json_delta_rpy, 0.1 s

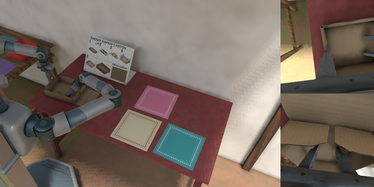R 581 -24 820, 1 65 -76, -100 1 0, 56. L 583 139 878, 0 0 -100, -1 -100 0, 0. Base. Camera -519 -985 2158, 67 23 -70, 34 -94 2

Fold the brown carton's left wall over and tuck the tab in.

{"right": {"position": {"x": 0.1, "y": -2.8, "z": 13.9}, "rotation": {"roll": -0.7, "pitch": -1.6, "yaw": 2.0}, "grip": 0.36}, "left": {"position": {"x": 0.4, "y": -0.1, "z": 1.8}}}
